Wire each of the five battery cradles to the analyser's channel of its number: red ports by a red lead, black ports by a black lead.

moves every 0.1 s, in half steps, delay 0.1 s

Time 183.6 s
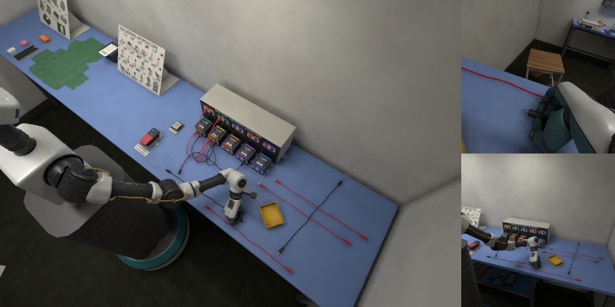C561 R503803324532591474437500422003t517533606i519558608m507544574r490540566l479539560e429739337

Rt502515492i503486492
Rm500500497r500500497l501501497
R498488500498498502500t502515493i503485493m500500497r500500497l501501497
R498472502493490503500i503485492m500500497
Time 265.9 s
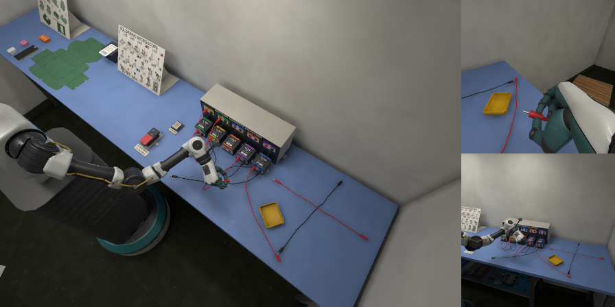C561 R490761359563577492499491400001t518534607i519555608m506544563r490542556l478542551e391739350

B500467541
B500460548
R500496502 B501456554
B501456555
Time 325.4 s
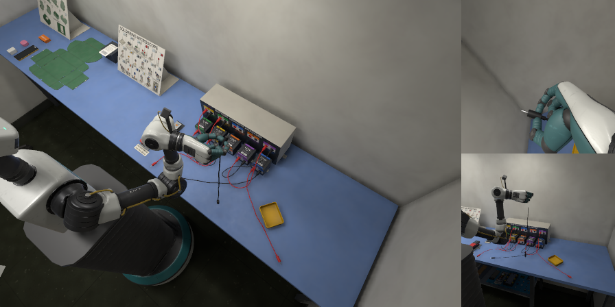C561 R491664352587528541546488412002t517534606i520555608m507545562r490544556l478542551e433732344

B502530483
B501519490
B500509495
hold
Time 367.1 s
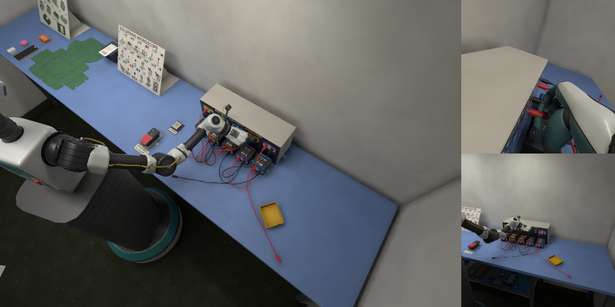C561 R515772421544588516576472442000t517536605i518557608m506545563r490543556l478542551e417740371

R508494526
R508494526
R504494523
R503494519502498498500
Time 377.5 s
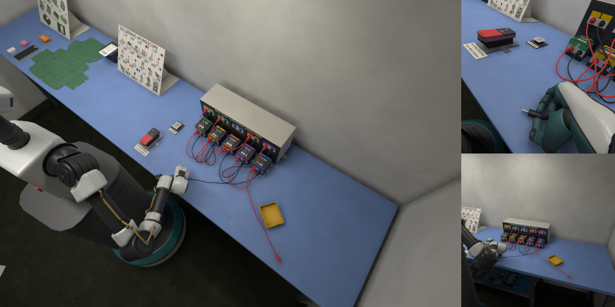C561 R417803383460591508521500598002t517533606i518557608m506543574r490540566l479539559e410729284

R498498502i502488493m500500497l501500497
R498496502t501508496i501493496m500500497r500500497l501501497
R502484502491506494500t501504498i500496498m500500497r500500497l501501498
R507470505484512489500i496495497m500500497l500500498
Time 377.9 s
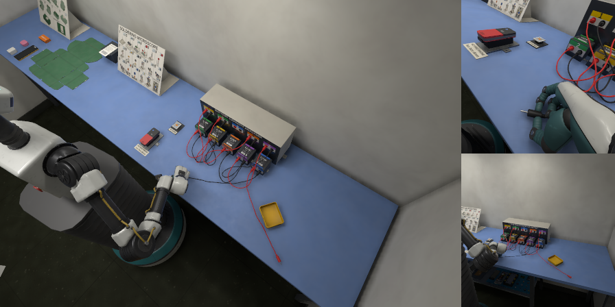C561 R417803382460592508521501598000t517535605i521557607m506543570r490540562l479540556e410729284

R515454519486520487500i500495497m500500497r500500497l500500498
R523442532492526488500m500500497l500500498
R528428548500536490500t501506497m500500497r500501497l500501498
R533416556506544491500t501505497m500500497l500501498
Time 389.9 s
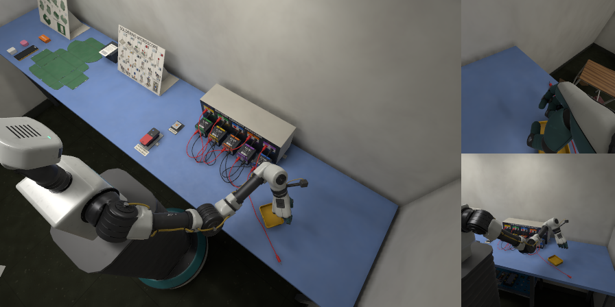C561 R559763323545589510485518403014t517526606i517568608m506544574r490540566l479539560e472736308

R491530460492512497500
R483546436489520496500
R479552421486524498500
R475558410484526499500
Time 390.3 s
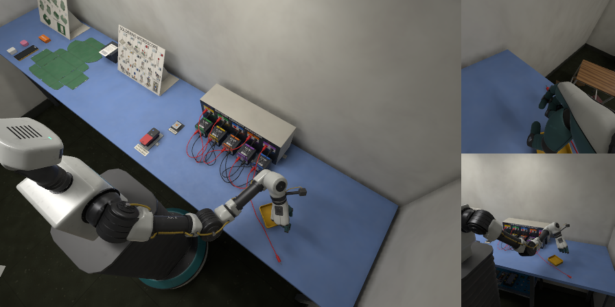C561 R557772311547588497473511404014t517526606i517568608m506544574r490540566l479539560e470739302

R471562408486528502500
R465560409487530504500
R460558414488530508500
R458554428492528511500
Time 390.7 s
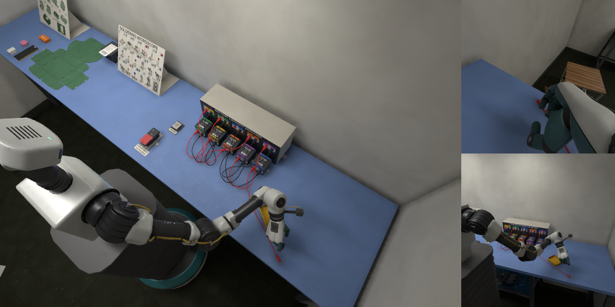C561 R551785292542589480454501411014t517526606i517568608m506544574r490540566l479539560e468741294

R461546444496524511500
R473540469503518509500
R488532490508510503500
R494518499
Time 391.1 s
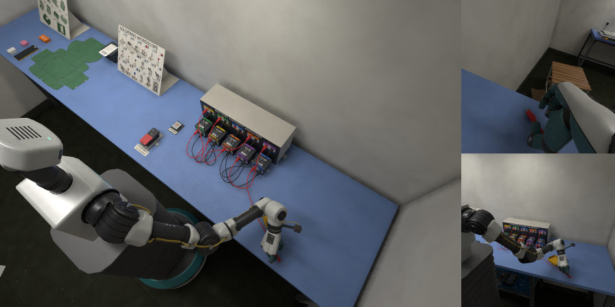C561 R546795284534591476443499418014t517526606i517568608m506544574r490540566l479539560e468741293

R496506501504502501500
hold
hold
hold
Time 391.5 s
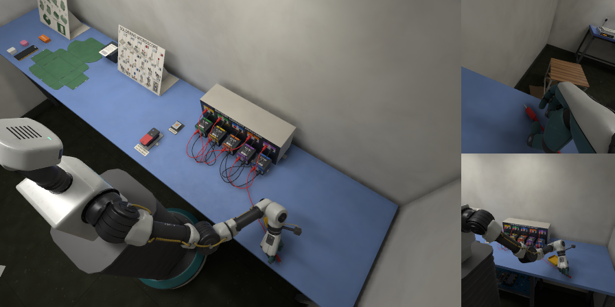C561 R545796284533591477442500418014t517526606i517568608m506544574r490540566l479539560e468741293

R502508488498508500500
R506522479498514500500
R505530483500512500500
R499528492500506500500
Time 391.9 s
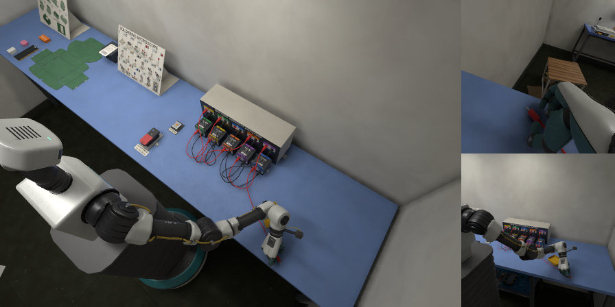C561 R547800281531591474437500422014t517526606i517568608m506544574r490540566l479539560e471738298

R496516497
hold
R496496499500500498500
hold
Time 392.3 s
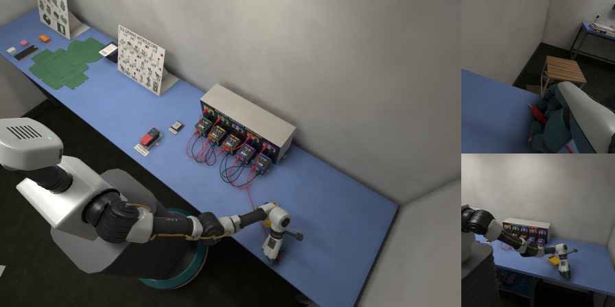C561 R547803281531591474436500423014t517526606i517568608m506544574r490540566l479539560e472737301

hold
R496494499t501505500i501495500
hold
Rt500504500i500495500
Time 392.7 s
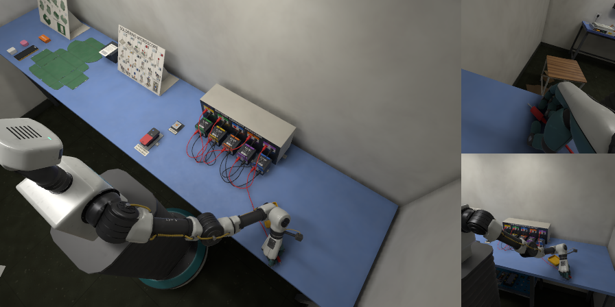C561 R547803281531591474436500423011t517528606i518565608m506544574r490540566l479539560e472737300

Ri500495500
Rt500501500i501495500
Rt500502500i501495500
Rt500503500i501495500
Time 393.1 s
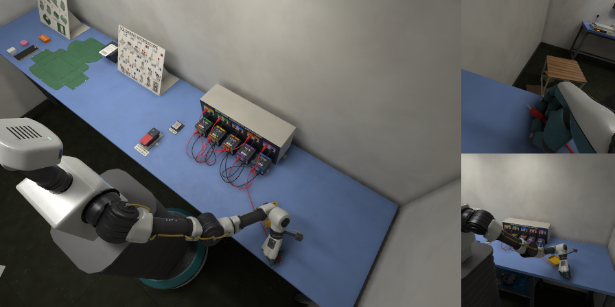C561 R547803281531591474436500423005t518532606i519559608m506544574r490540566l479539560e472737300

Rt500502499i500497498
Rt501506497i501494496m500500497r500500497l500500498
Rt502510494i502491493
R495488503498498500500t501510495m500500497r500500497l501500497
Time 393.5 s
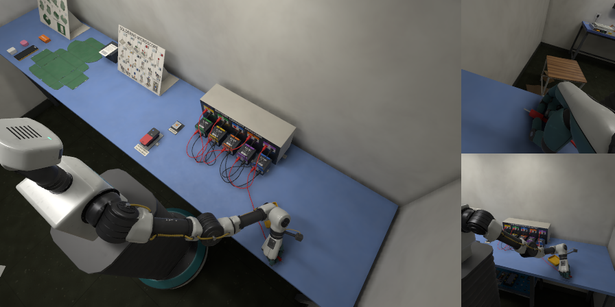C561 R547803281531591474436500423001t518534605i519557607m506544572r490540565l479539559e472737300

R495474507494494497500t501512495i502489495m500500497r500500497l501501497
R490462521489486492500t500507498i500492497m500500497r500500497
R485456538486476487500t501506498i500493497m500500497r500500497l500500498
R478450543481468480500t501508496i499492495m500500497r500500497l500500498
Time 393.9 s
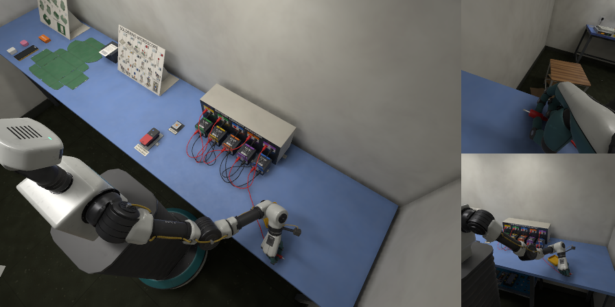C561 R546798283536589471441498419000t517535606i519556608m507544569r490540561l479540555e469740297

R472442534472464473500t502510495i502490494m500500497l500500498
R461434528467460466500t502511494i502489493m500500497r500501497l500501498
R447428533470458464500t502513493i503487492m500500497l500501498
R438424540474462463500t502514492i503486491
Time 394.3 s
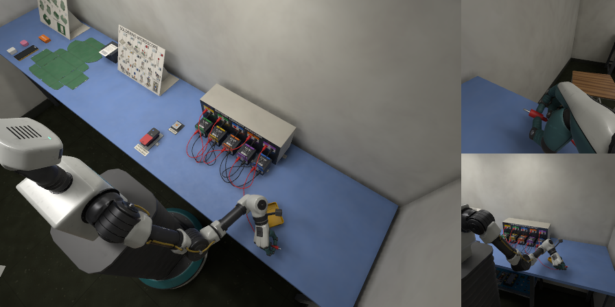C561 R539784292564571470467490406000t518535606i519556608m507544564r490541558l479540553e452753285

R433420547478468464500t502515491i503485490m500501498r499501499l500501499
R433420555483474467500l500501499
R440418565491480472500r500501499
R462426579495488481500
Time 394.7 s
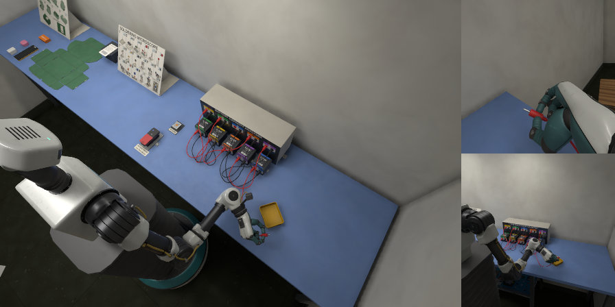C561 R528769301581553476481485403001t518535606i519556608m507545563r490541557l478541551e441758282

R489440596499494492500
R520460607501496504500r499502499
R544484607503498519500t501511495i501488493
R559498604503500529500t502512494i502488492
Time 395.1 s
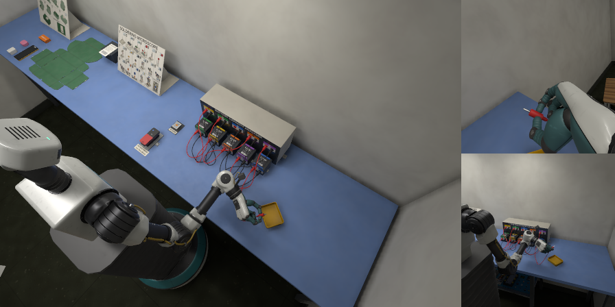C561 R528759320584551480485485402001t518535606i520556608m507545563r490543556l478542551e438760297

R566504601504500537500t502513493i501486491
R560502588503500539500t503515491i499485490
R548498573504500537500i503485490
R527496545503500527500
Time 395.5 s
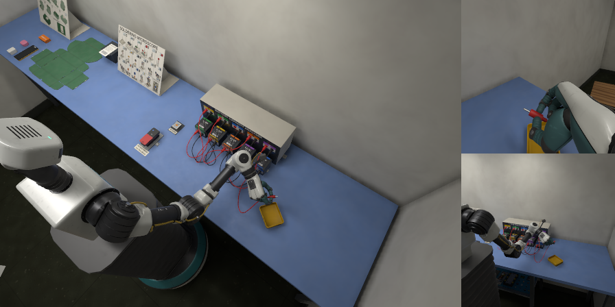C561 R541761341566573480489483402001t518535606i519556608m507545563r489543556l478542551e453745326

R509494520
Rt502514492i503487491
R496496497500498500500t501509495i502491494l500500499
Rt500506497i501494496
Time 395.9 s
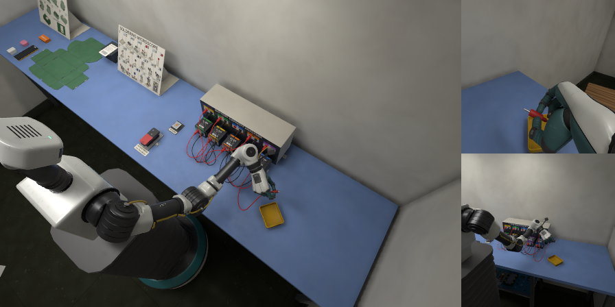C561 R542760344561577481490484402001t518535606i519556608m507545563r489543556l478542551e455742329

hold
hold
Rt501506497
B500501501
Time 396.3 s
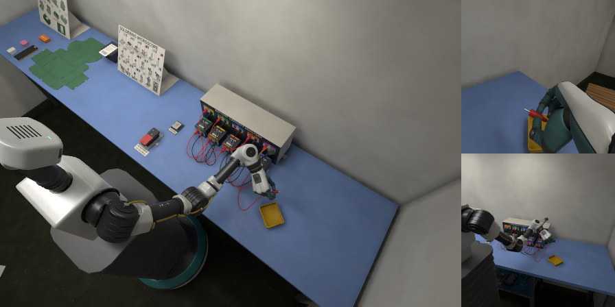C561 R543761344561577481490483402001t518535606i519556608m507545563r489544555l478542550e455742329

R496496499 B499505511
B499511527
B497518545
B496524557
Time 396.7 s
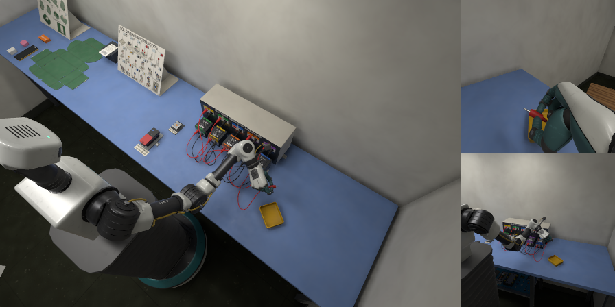C561 R537761357562577486497484401001t518535606i519556608m507545563r489544555l478542550e450742336

B496527565
B496528568
B496527565
B496523555
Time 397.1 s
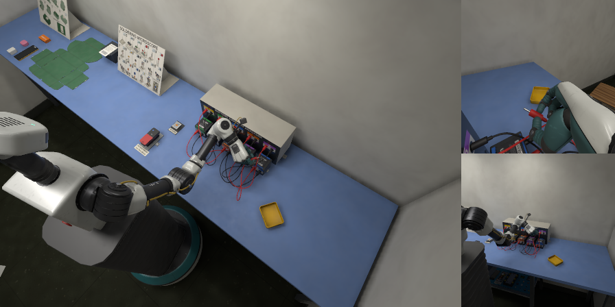C561 R518760389564577496514483402001t518535606i519556608m507545563r489544555l478542550e439742351

B497516540
B498509523
hold
hold
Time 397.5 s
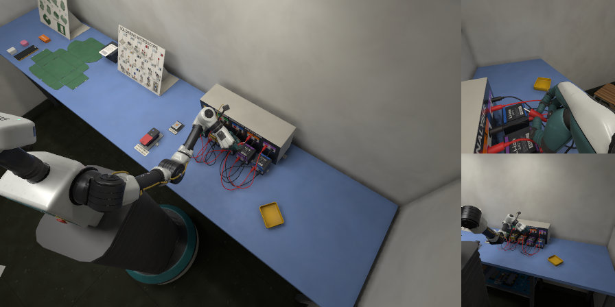C561 R505760406564577502524483404001t518534606i519556608m507545563r489544555l478542550e428742362

hold
hold
hold
hold
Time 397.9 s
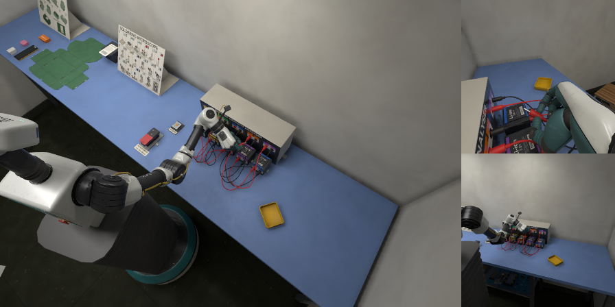C561 R506761406564577502523483404001t518534606i519556608m507545563r489544555l478542550e428742362

hold
hold
hold
hold
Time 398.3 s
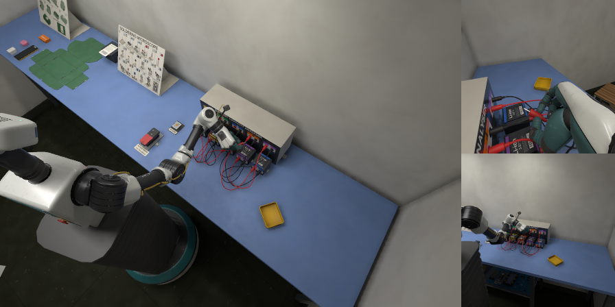C561 R506761406564577502523483404001t518534606i519556608m507545563r489544555l478542550e428742362

R496496499
hold
R493496503500498500500
R483498513495490503500
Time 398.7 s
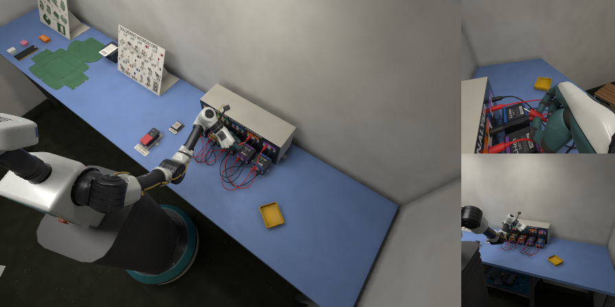C561 R505761406564577503524483404001t518534606i519556608m507545563r489544555l478542550e428742362

R469502529491480507500
R451512546484468509500
R441520559481458513500
R442528565481454515500
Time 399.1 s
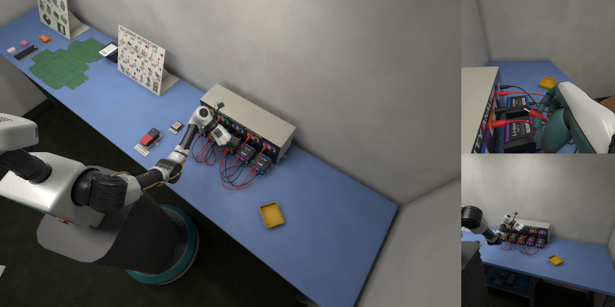C561 R497764415558581507544476414001t518534606i519556608m507545563r489544555l478542550e421744364

R450528564481454513500
R468526555484460509500
R488520547490466508500t500507496i501492495l501500501
R504514535495474505500
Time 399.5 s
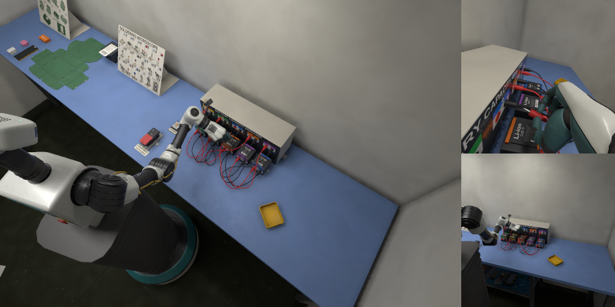C561 R490769426549586512567472431001t518534606i519556608m507545563r489544555l478542550e416745365

R512510526497480504500t500506497i501493496
R508504514
hold
hold
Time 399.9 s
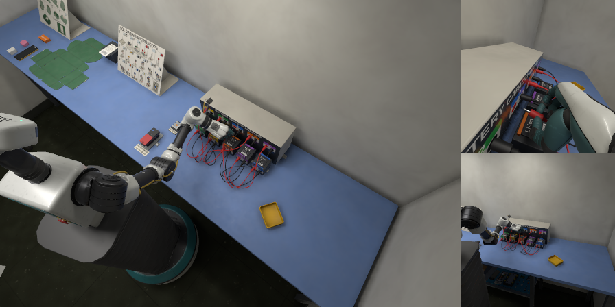C561 R492772431545588516575473439001t518534606i519556608m507545563r489544556l478542551e416744366

hold
R498496498500498500500
R504498503495492503500
R509498506491486507500
R511496508489484506500
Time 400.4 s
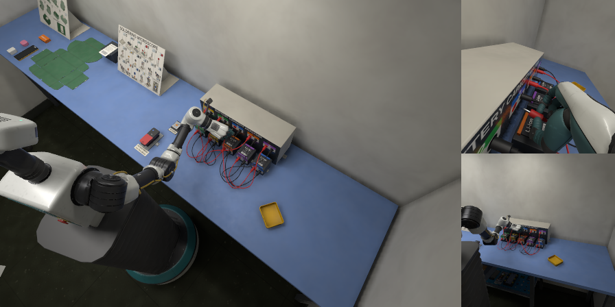C561 R492772431544588516576472441001t518534606i519556608m507545563r489544556l478542551e416744366

R509498508491484507500
R507498507493490505500
R505496507
R505496507
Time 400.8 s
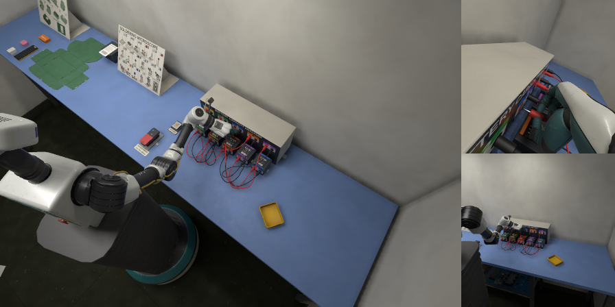C561 R494772433538591514583472452001t518534606i519556608m507545563r489544556l478542551e419742367

R505494507
hold
hold
R498496500
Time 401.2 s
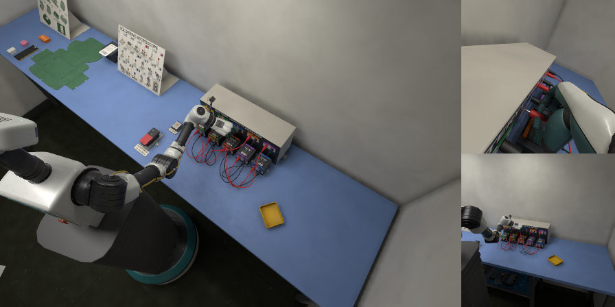C561 R495772434538591514583472451001t518534606i519556608m507545563r489544556l478542551e419741368

hold
hold
hold
R496496501505498497500
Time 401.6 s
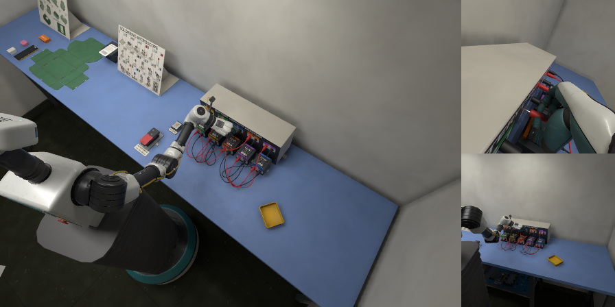C561 R495772434538591514583472451001t518534606i519556608m507545563r489544556l478542551e419741368

R493494505509496493500t501509495i502491494
R495496505509496495500t501510495i502490494
R499496508t501511494i502489493
R500496510t501513492i503486491
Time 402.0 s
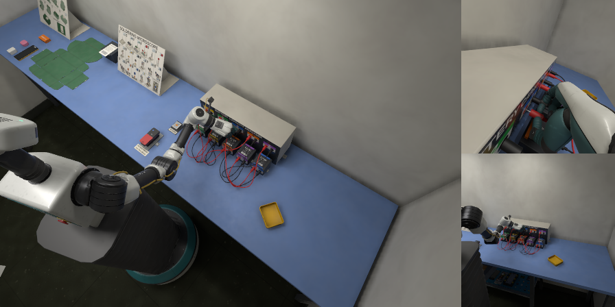C561 R495772435540590519583473452001t518535606i518557608m507545563r489544556l478542551e419743367

R500494512t502515491i504484489
R502494513t502517490i504482488
R502494514t503519488i505480486
R503496517t503521486i505479484
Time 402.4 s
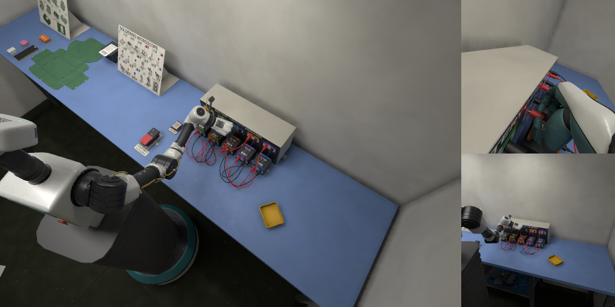C561 R496772436541590519583473451001t517535606i518557608m507545563r489544556l478542551e419741368

R503496517t504521486
R505496519
R505496519
R504496521
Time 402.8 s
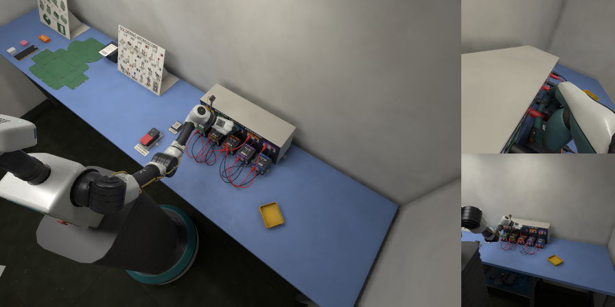C561 R497772438541590518583472451000t516536605i518557608m507545563r489544556l478542551e420739370

R506496521
R506496523
R505496519502496498500
R501496508507494495500
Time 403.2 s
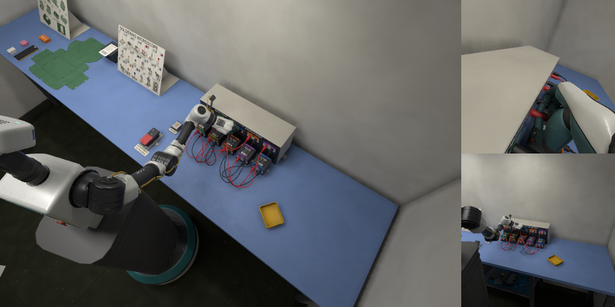C561 R497772438541589519583472451000t515536605i518557608m507545563r489544556l478542551e420738371

R496496499514494492500
R496496497
R496496499505496497500
hold
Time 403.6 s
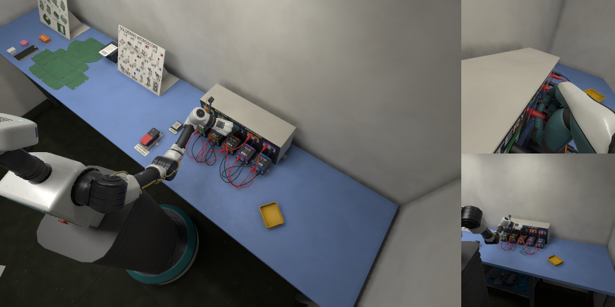C561 R497772438543587525583473451000t516536605i518557608m507545563r489544556l478542551e419743367

hold
Rt503516490i504483488
Rt501506497i501493497
Rt500499500i500501500
R496496499500500500500t500496501i500503500
